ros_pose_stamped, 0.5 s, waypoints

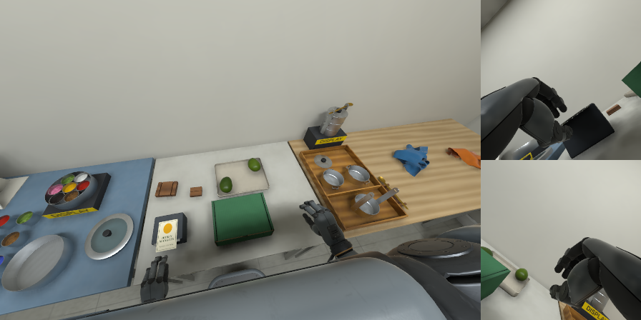R 311 -296 175, 76 12 -64, 63 12 77, 22, tips 17 28 123, 25 67 124, 6 66 124, -13 40 67. L 246 246 80, 88 2 -47, -47 -1 -88, 26, tips 17 -26 124, 25 -68 124, 6 -68 125, -13 -40 67. Base. Camera 125 -13 770, 62 -11 -77, -17 -98 0
right_pose: {position: {x: 0.3109, y: -0.2958, z: 0.1755}, orientation: {x: 0.582, y: 0.695, z: 0.320, w: 0.276}}
right_gripper: {position: 0.0218}
right_thumb: {thumb_x: 0.0172, thumb_y: 0.0278, thumb_z: 0.1231}
right_index: {index_x: 0.0253, index_y: 0.0666, index_z: 0.1244}
right_middle: {middle_x: 0.0056, middle_y: 0.0657, middle_z: 0.1243}
right_ring: {ring_x: -0.0131, ring_y: 0.0404, ring_z: 0.0665}
left_pose: {position: {x: 0.2462, y: 0.2462, z: 0.0801}, orientation: {x: -0.613, y: 0.601, z: -0.357, w: 0.369}}
left_gripper: {position: 0.0256}
left_thumb: {thumb_x: 0.0167, thumb_y: -0.0258, thumb_z: 0.1240}
left_index: {index_x: 0.0254, index_y: -0.0680, index_z: 0.1245}
left_middle: {middle_x: 0.0056, middle_y: -0.0677, middle_z: 0.1248}
left_ring: {ring_x: -0.0131, ring_y: -0.0402, ring_z: 0.0668}
base: {forward: 0.0000, left: 0.0000, turn_left: 0.000}

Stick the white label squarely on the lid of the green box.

right_pose: {position: {x: 0.3112, y: -0.2957, z: 0.1754}, orientation: {x: 0.582, y: 0.695, z: 0.320, w: 0.276}}
right_gripper: {position: 0.0225}
right_thumb: {thumb_x: 0.0171, thumb_y: 0.0277, thumb_z: 0.1231}
right_index: {index_x: 0.0256, index_y: 0.0665, index_z: 0.1244}
right_middle: {middle_x: 0.0056, middle_y: 0.0654, middle_z: 0.1245}
right_ring: {ring_x: -0.0133, ring_y: 0.0400, ring_z: 0.0660}
left_pose: {position: {x: 0.2962, y: 0.2485, z: 0.0789}, orientation: {x: -0.610, y: 0.603, z: -0.359, w: 0.368}}
left_gripper: {position: 0.0255}
left_thumb: {thumb_x: 0.0168, thumb_y: -0.0257, thumb_z: 0.1240}
left_index: {index_x: 0.0252, index_y: -0.0681, index_z: 0.1244}
left_middle: {middle_x: 0.0056, middle_y: -0.0676, middle_z: 0.1248}
left_ring: {ring_x: -0.0131, ring_y: -0.0402, ring_z: 0.0669}
